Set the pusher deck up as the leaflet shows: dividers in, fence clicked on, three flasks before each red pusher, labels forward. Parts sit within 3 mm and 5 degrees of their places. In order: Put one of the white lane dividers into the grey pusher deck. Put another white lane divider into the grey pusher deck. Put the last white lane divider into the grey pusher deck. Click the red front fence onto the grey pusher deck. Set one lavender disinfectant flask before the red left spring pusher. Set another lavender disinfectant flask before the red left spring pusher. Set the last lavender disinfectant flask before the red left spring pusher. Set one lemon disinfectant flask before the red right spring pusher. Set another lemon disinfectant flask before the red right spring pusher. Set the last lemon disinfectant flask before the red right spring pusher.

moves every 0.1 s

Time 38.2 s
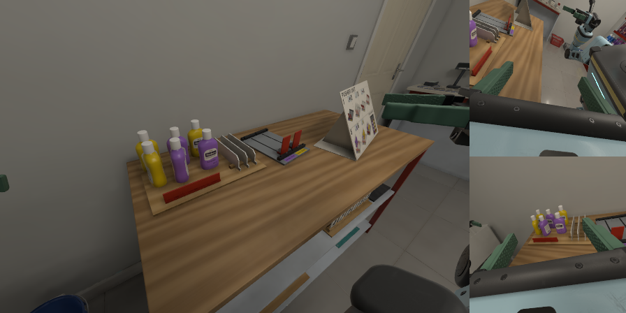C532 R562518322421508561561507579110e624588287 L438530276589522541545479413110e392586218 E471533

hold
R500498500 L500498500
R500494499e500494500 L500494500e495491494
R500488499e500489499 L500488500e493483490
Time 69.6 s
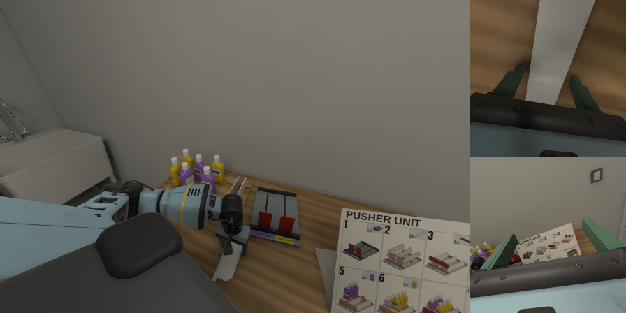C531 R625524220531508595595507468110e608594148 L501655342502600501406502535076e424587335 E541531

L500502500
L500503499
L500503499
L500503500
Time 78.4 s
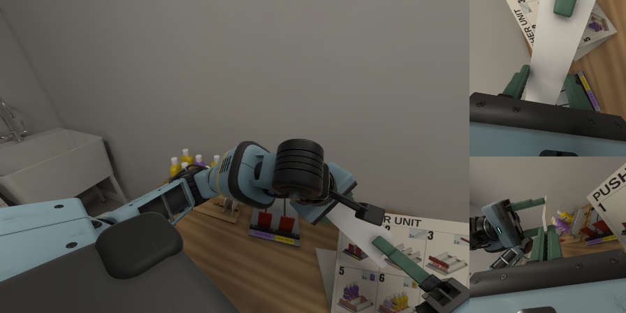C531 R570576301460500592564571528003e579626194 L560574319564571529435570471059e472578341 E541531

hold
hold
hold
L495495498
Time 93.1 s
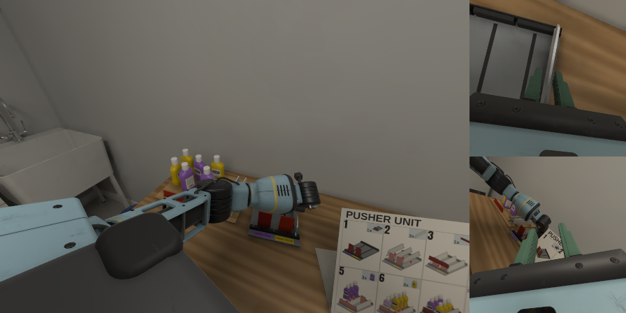C531 R588563263459500591565430529036e601602147 L568639385515581557597499476020e487581334 E541531

L468476514
L454485520500502501497
L450489522500503500500
L449490522499503500500
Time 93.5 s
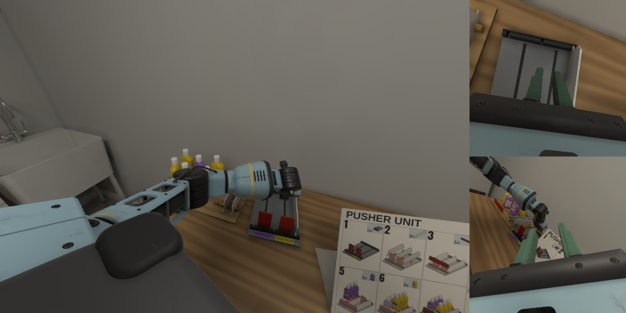C531 R588563263459500591565430529036e601602147 L552630393516581557596500473017e468578342 E541531

L449490522499503501500
L450489522500503501500
L450489522500502500500
L450490522500502500500
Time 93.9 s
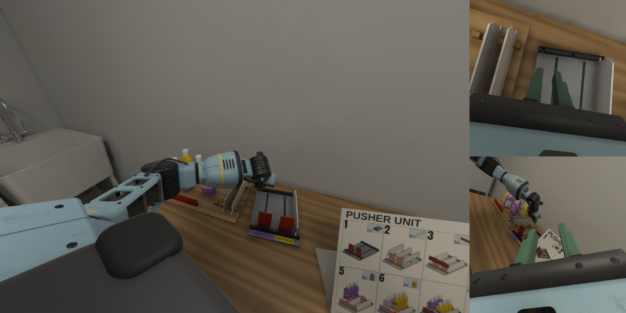C531 R588563263459500591565430529036e601602147 L530626402518581556595500469017e447575345 E541531

L451490522500503500500
L457491519
L467492515500502500500e474488498
L480495509
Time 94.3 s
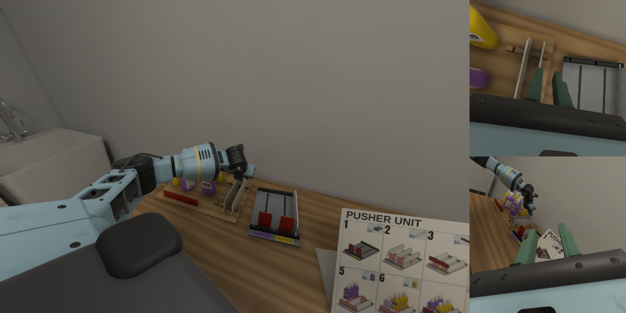C531 R588563264459500591565430529036e601602147 L512622410520581555594500466017e432570344 E541531

L491497504
hold
hold
hold
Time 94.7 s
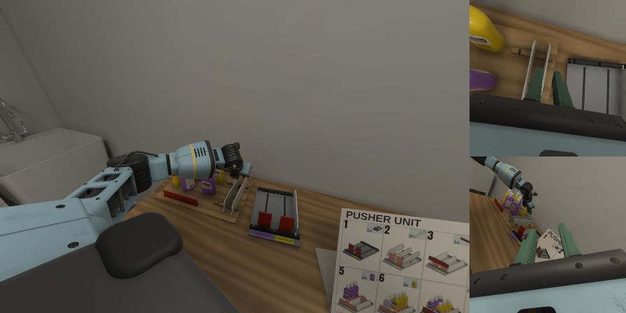C531 R588563264459500591565430529036e601602147 L509621411520581555594500465017e430569344 E541531

L500513500
L500527501
L501537500
L501537500
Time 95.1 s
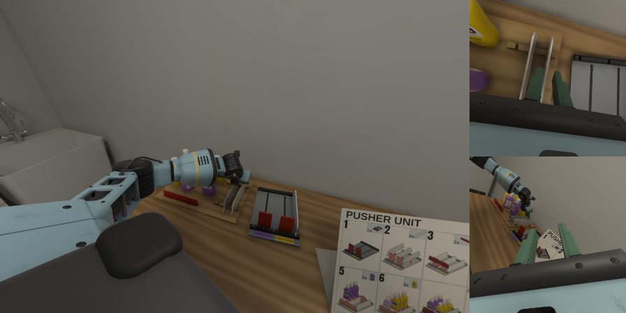C531 R588563264459500591565430529036e601602147 L510633411520581555594500466017e432573343 E541531

L500532500
L500524500
L499518500
L500514499
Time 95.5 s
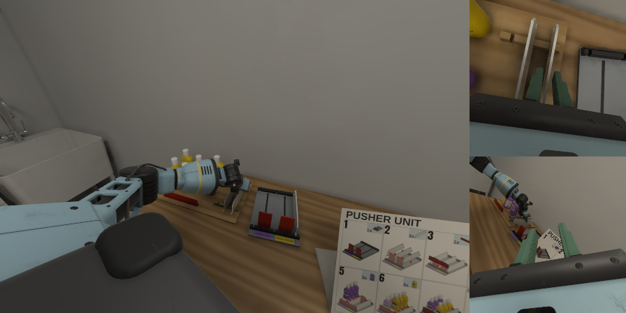C531 R588563264459500591565430529036e601602147 L510642411520581555594500466017e434578342 E541531

L500507500
L500502500
hold
L500500500500500500483
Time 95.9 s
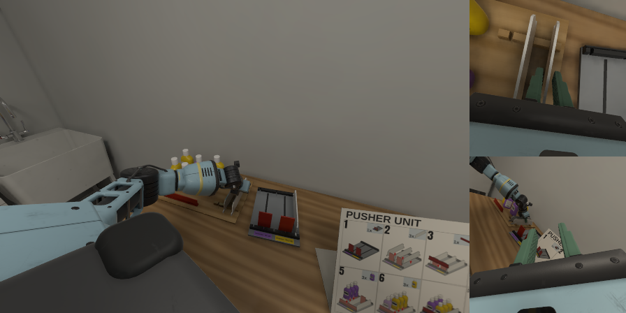C531 R588563264459500591565430529036e601602148 L510644411520581555594500466016e435579342 E541531

hold
hold
hold
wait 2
L501488500
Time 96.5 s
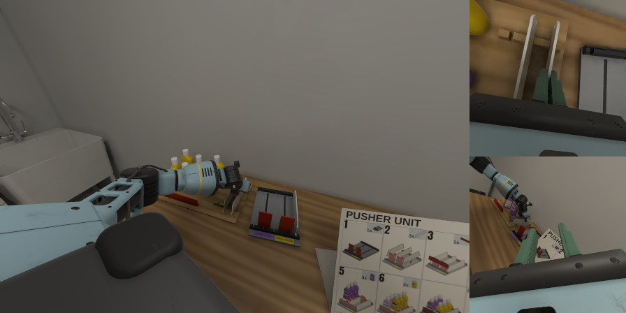C531 R588563264459500591565430529036e601602147 L510644411520581555594500466003e435579342 E541531

L504475498
L514467493500499500500
L523467487499498500500e511489506
L530465485500497500500e517489507
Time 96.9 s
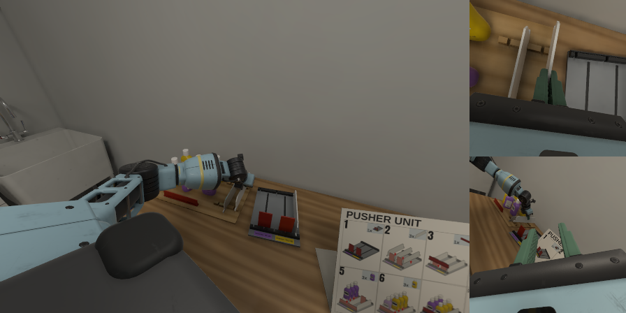C531 R588563264459500591565430529036e601602147 L515632408520581555594500467003e436575344 E541531

L532464484500497500500
L533464483500497500500
L533465483500497500500
L536477482500497500500
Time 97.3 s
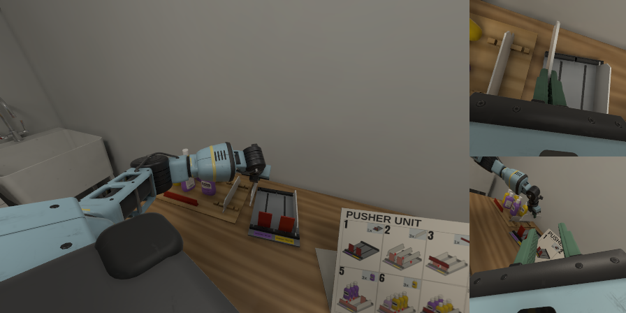C531 R588563263459500591565430529036e601602147 L529616401517581556596500471003e446571346 E541531

L539492480500497499500
L538511480500497499500
L533526483500498500500
L522539488500498500500
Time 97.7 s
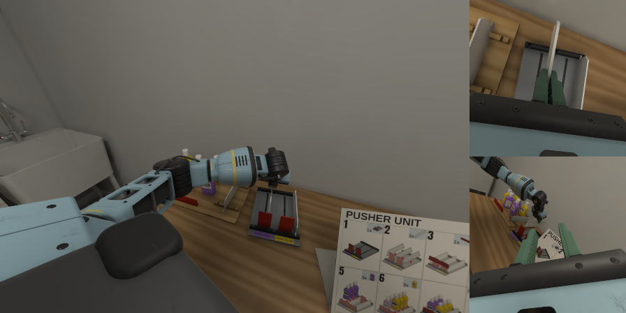C531 R588563263459500591565430529036e601602147 L544619393515581557597499475003e460574345 E541531

L514543492
L507539495e510514493
L505525497
L502512499
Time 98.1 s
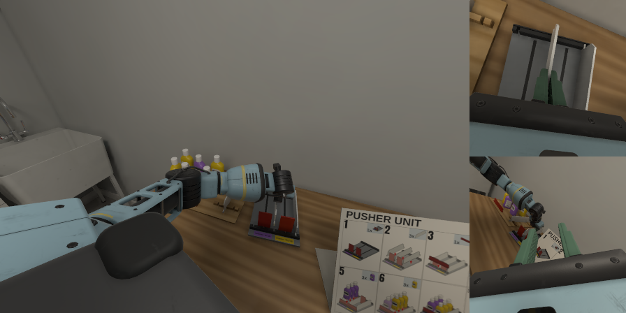C531 R588563264459500591565430529036e601602147 L549634391515581557597499476003e466580342 E541531

hold
hold
L500499500
L500500500
L501503500
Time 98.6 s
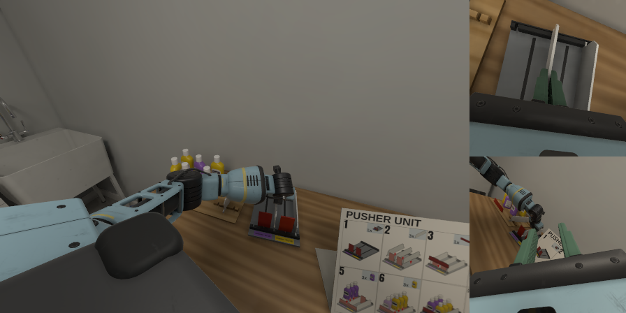C531 R588563264459500591565430529036e601602147 L549636391515581557597499476003e466581342 E541531

L502507501501500500500
L502509501
L501509501
L500508500
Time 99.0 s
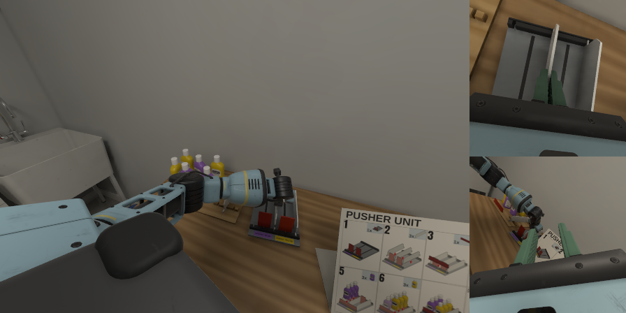C531 R588563264459500591565430529036e601602147 L549640391515581557597499476003e467582341 E541531

L500508500
L500508500
L500508499
hold
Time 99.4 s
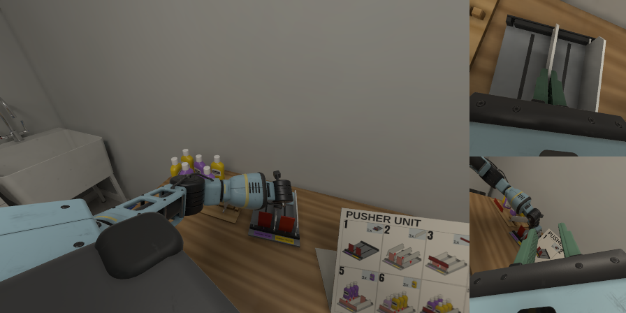C531 R588563264459500591565430529036e601602148 L550642391515579559597499476003e468584340 E541531

L499505499
hold
hold
L500500500500500500500
hold
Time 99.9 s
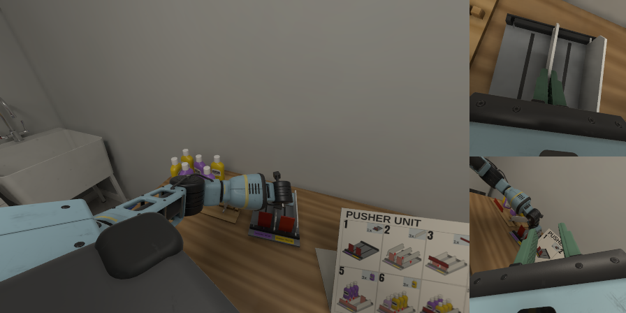C531 R588563264459500591565430529036e601602148 L550643391515579559597499476003e468584340 E541531

hold
hold
hold
L500500500500500500517
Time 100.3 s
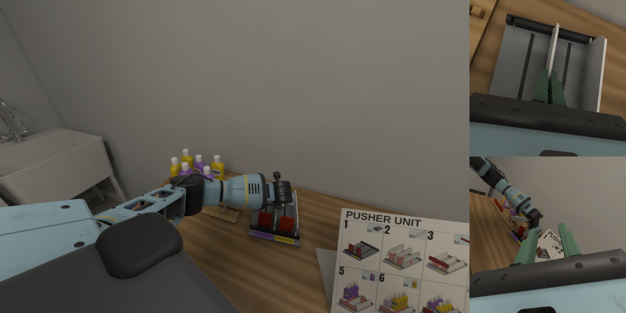C531 R588563264459500591565430529036e601602147 L549642391515579559597499476003e468584340 E541531

hold
hold
hold
hold
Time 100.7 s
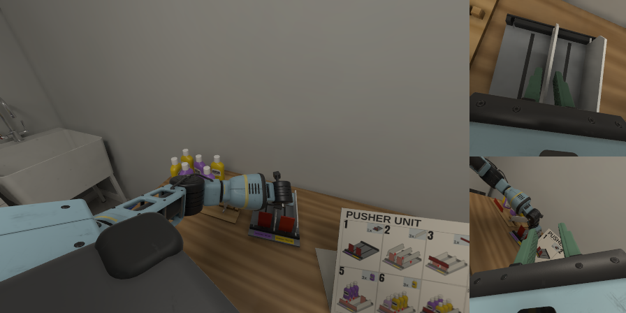C531 R588563264459500591565430529036e601602147 L550642391515579559597499476020e468584340 E541531

L499493500498500500500
L498481501
L488474506499501501500
L474478512499502501500
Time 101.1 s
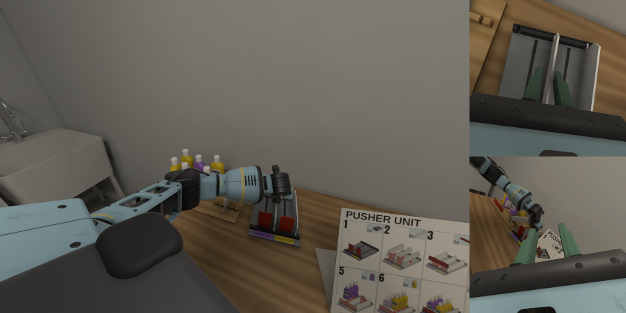C531 R588563264459500591565430529036e601602148 L546635393515580557597500475020e465581342 E541531

L463483518499502500500
L458486521500503500497
L457488521500503500500
L457489521500502500500
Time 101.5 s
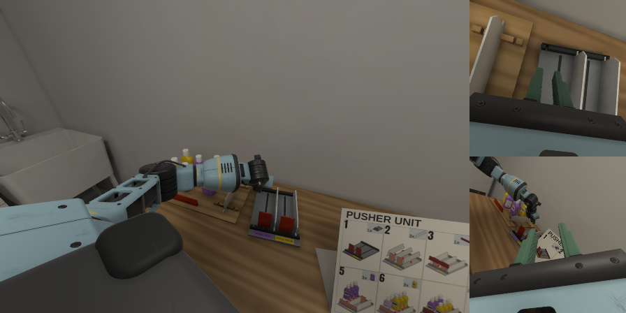C531 R588563264459500591565430529036e601602147 L531629400517580557596499472017e448576345 E541531

L457489520500502501500
L457489520500503501500
L457489521499503500500
L458489520499502500500e469485497
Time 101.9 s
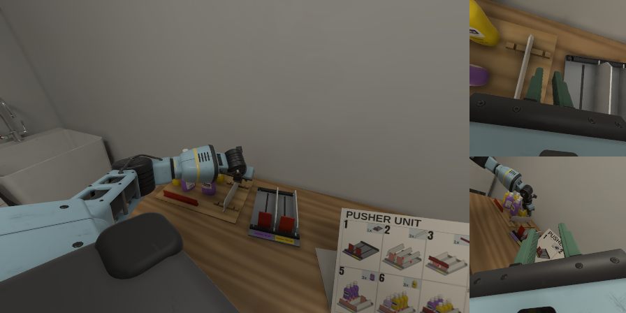C531 R588563264459500591565430529036e601602147 L510624410519581556595500468017e433572344 E541531

L465490517500502500500
L475493513
L485497507
L494498503
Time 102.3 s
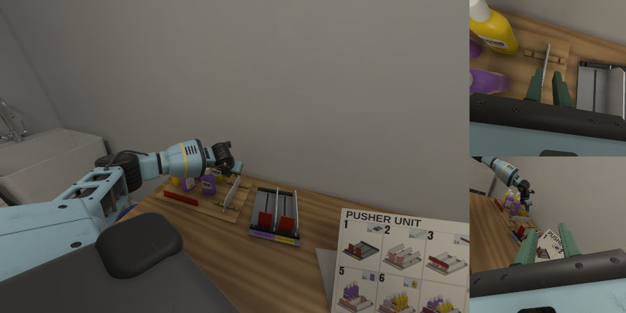C531 R588563264459500591565430529036e601602147 L500621414520581555594500466017e425568343 E541531

hold
hold
L500502500
L500513500500501500500
L501526500
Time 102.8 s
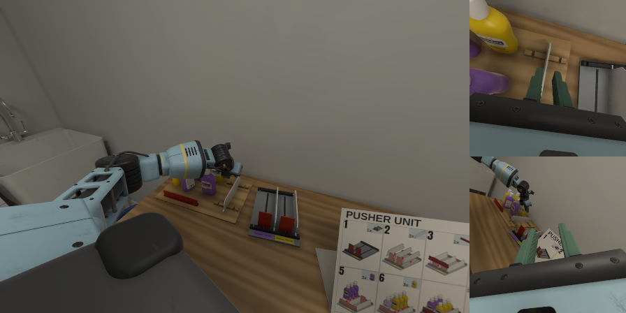C531 R588563264459500591565430529036e601602148 L500625415521581555594500465017e425568343 E541531

L501535500
L500537500
L500532500
L500525500
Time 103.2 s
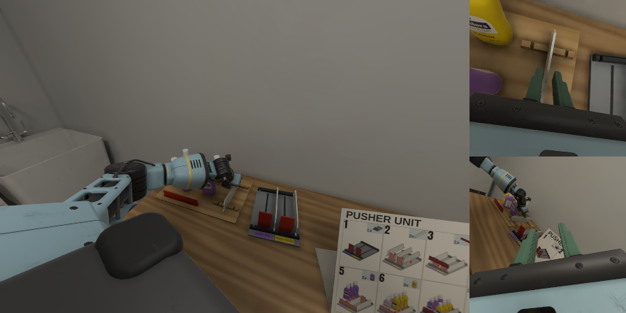C531 R588563264459500591565430529036e601602147 L500639415521581555594500465017e427574342 E541531

L500518500
L499514500500500501500
L500507500
L501503499
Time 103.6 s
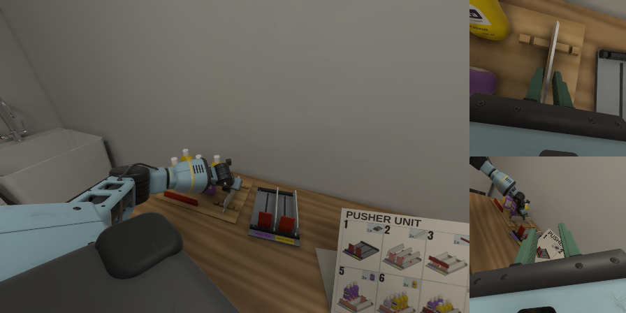C531 R588563264459500591565430529036e601602147 L500644415520581555594500465017e429577341 E541531

hold
L500500500500500500483
hold
hold
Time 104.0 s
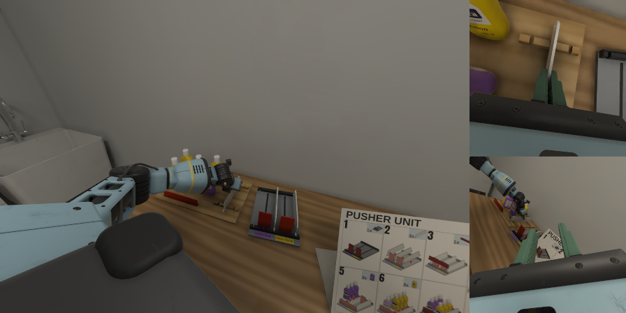C531 R588563264459500591565430529036e601602147 L500644415520581555594500465003e429577341 E541531

hold
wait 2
L501489499
L505479497
L517481489500498499500e504493504
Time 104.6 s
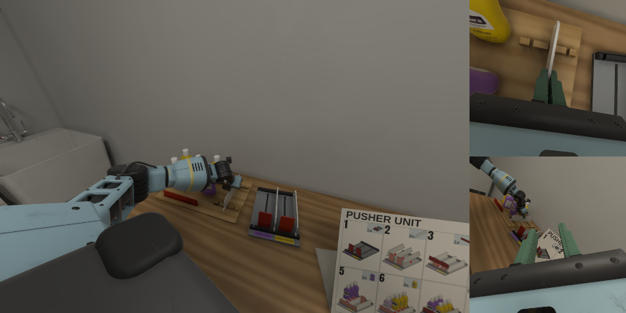C531 R588563264459500591565430529036e601602147 L501639414520581555594500465003e428575342 E541531

L529491480500497499500e514499504
R501500500 L537496475500496500500
L539496474500495500500
L539498474499495500500
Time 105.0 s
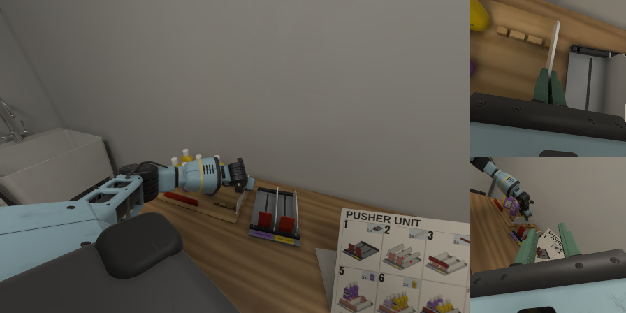C531 R589563264459500591565430529036e601602148 L515637405517581556596500471003e436577343 E541531

L536497476500496499500
L528498481500497499500
L520499486500498500500
L510499494
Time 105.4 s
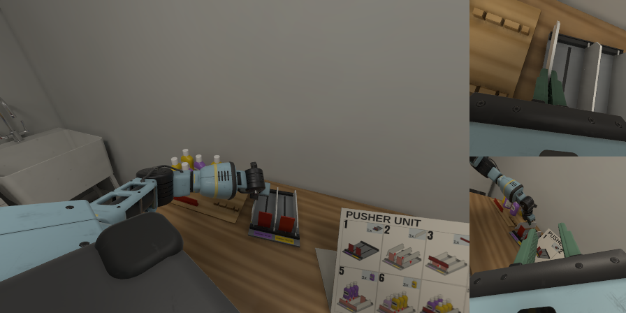C531 R589563264459500591565430529036e601602148 L528636396515581557597499476003e446580343 E541531

hold
L500500500
hold
hold
L501504500
